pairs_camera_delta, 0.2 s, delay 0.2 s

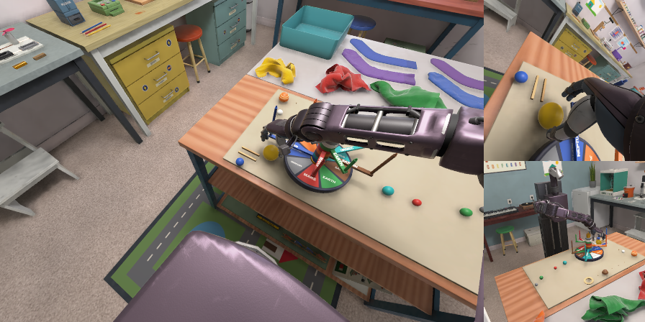R 95 -47 558, 0 53 85, -55 -71 45, 63, tips 13 1 104, 20 77 105, 5 77 106, -8 34 55, -18 33 50. Base. Camera 514, 0 -53 -85

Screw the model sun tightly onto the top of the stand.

position x=+0 y=+16 z=+25 grip=-10 thumb thumb_x=+0 thumb_y=+5 thumb_z=+0 index index_x=+0 index_y=-5 index_z=+0 middle middle_x=+0 middle_y=-5 middle_z=+0 ring ring_x=+0 ring_y=+0 ring_z=+0 little little_x=+1 little_y=+0 little_z=+0 | base forward=+0 left=+0 turn_left=+0.0
